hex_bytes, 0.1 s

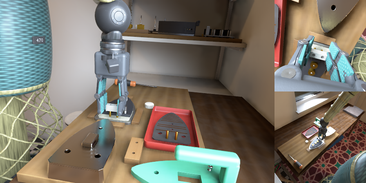R -60 206 495, 0 100 -1, -99 0 17, 41. Camera 280, 2 31 95, 100 -5 0

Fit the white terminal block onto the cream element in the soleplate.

802801804800800800FD2
